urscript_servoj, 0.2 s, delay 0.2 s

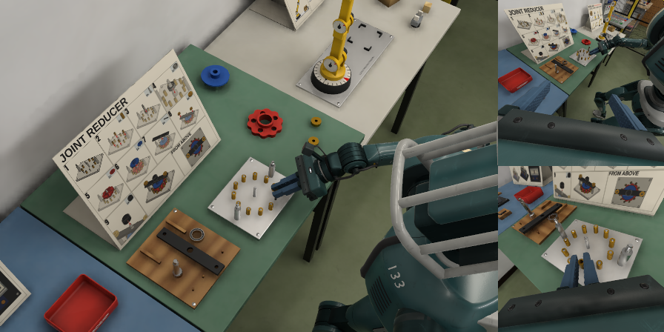R joints -39 47 12 134 -140 35 4, 376 -284 56, 78 31 -55, 37 -93 0, 10. L joints 23 61 12 114 -57 93 -42, 368 266 321, 13 -85 -51, -99 -13 -3, 110. Torso joints 380. Base. Camera 303 569 1363, 10 -57 -82, -97 -24 4
servoj([-0.6721, 0.8152, 0.2050, 2.3407, -2.4483, 0.6033, 0.0734]) # right
rq_move(231) # right
servoj([0.4016, 1.0565, 0.2129, 1.9814, -0.9918, 1.6212, -0.7312]) # left
rq_move(0) # left
set_torso([0.380])
set_base([0.000, 0.000, 0.0000])

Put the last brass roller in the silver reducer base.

servoj([-0.6648, 0.8155, 0.1960, 2.3322, -2.4462, 0.5993, 0.0705]) # right
rq_move(254) # right
servoj([0.4020, 1.0563, 0.2122, 1.9805, -0.9921, 1.6214, -0.7318]) # left
set_base([0.000, 0.000, -0.0003])
